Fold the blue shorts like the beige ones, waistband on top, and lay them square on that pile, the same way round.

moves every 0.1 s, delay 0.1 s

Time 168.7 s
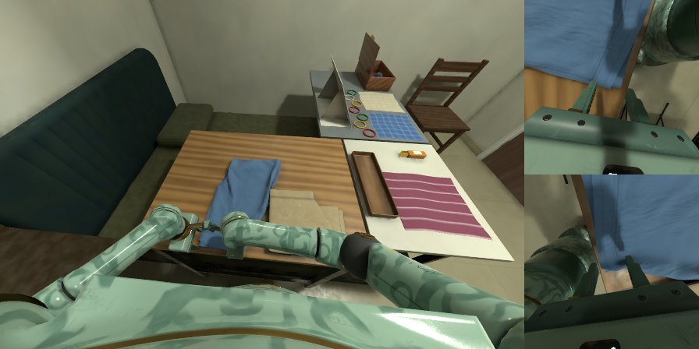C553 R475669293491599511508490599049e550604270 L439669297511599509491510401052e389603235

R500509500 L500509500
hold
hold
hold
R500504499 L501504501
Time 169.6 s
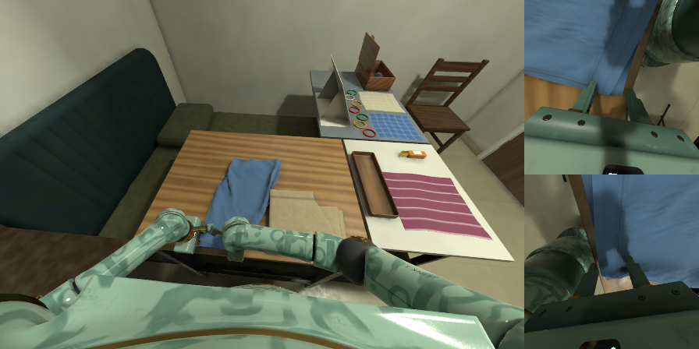C553 R475676293491599511508490599049e548605268 L439676298511599509491510401052e392605235

R500502501501500500492 L501502502501499500493
R501501502 L501500502501500500500
R501501502502500500492 L500500503502500500492
R501501503 L500500503502500500500
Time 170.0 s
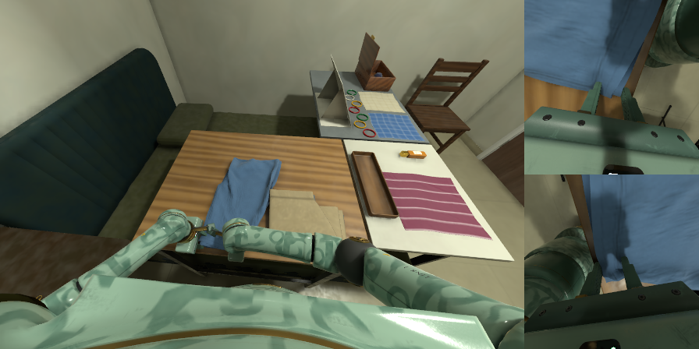C553 R475677294491599512508488599034e547605268 L439677298511599510491511401036e393606235

R501501503502500500492 L500500503502500500493
R501501503503501500500 L501501503503500500500
R501502503503501500493 L501501503503500500492
R501502503503500499500 L501500503503500499500
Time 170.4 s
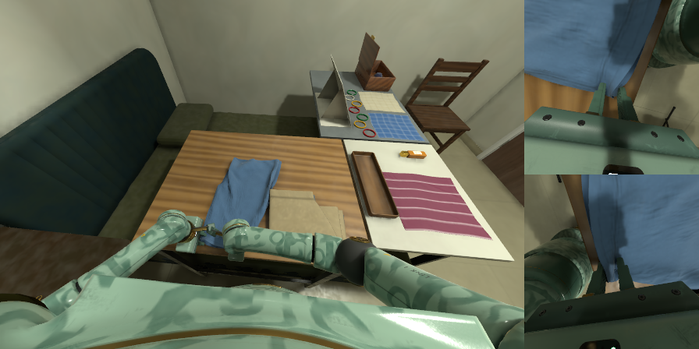C553 R475677295491598516508485598020e548605268 L439677300511598514491515402021e393606235

R501502503502500499494 L500501503503500499494
R501502503503500499500 L499501503503500500500
R502502503503500500495 L499501503503500500495
R502502503504500500495 L500501504504500500495
